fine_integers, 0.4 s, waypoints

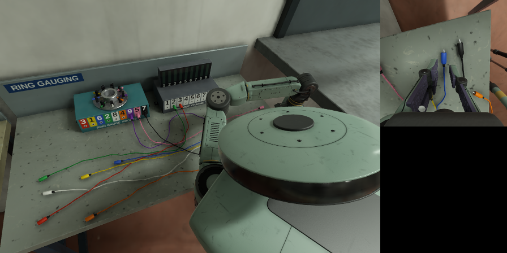R 164 -548 62, 0 0 -100, -73 69 0, 23. Base. Camera 168 288 792, 34 -55 -76, -80 -60 8
16366,-54787,6213,12432,-28823,-42,2311,0,0,0

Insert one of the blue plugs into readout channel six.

16401,-54736,2714,12655,-28753,33,2311,6,-11,-1
